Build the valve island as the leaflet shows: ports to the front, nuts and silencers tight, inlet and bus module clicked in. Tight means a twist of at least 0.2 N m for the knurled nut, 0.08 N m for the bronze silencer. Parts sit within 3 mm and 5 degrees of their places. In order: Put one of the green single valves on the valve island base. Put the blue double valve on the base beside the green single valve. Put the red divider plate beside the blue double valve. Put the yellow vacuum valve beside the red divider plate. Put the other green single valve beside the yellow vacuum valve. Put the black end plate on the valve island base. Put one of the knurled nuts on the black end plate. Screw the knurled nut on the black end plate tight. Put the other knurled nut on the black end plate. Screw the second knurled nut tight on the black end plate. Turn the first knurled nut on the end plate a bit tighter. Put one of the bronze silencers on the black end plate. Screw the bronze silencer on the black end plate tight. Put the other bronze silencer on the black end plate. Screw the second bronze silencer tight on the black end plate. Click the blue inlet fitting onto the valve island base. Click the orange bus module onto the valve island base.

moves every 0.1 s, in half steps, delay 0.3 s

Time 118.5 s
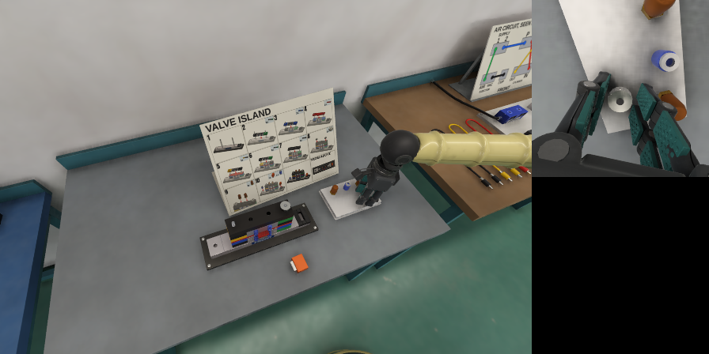C555 R585666351500600500518500598028e703598334

hold
R495478497500494500500
R485452494500486500500
R462428486501466498500
R438414476501444498500
R418410471501426498500
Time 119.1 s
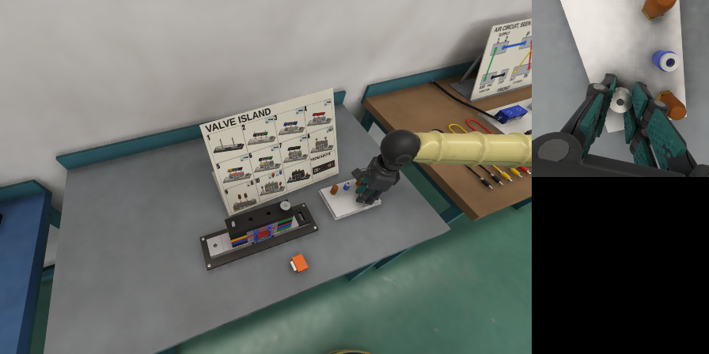C555 R584665351500600500516500599022e703598334

R407416466500418500500
R402422463500412500500
R397428463500406500500
R394438461500402500500
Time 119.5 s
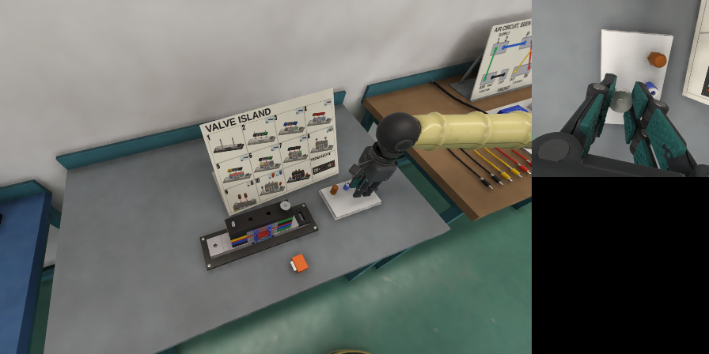C555 R572648347501600500478500597022e692585343

R391450462499402502500
R392460460499400502500
R393468458499400502500e380424512
R391478457499400502500e375442508
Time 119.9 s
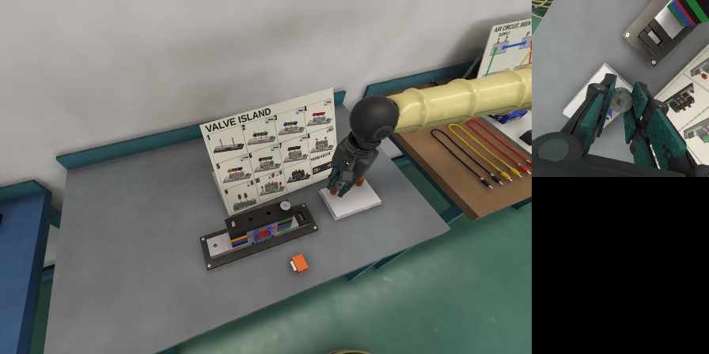C555 R551633339501600501420500561022e669559354

R390486459499400502500e380452503
R390492459501400503500e380464499
R393496458501400503500e382478495
R393500458501400503500e382486491
